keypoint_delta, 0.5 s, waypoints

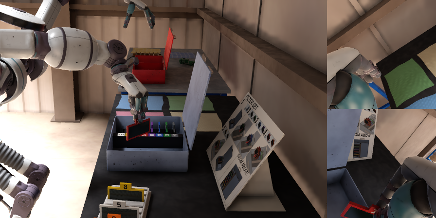R -81 486 1259, 5 100 -4, 60 -6 -80, 0, tips 22 50 153, 25 70 154, 9 55 79. L -129 254 2050, 0 100 0, -100 0 -3, 119, tips 21 13 152, 30 -130 154, 6 -130 154. Base. Camera 1535, 1 34 94, 100 -3 0

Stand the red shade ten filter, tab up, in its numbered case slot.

R504501572499500501508499510t502514495i502485494m500500500 L500500500500500500500499499 B500500500
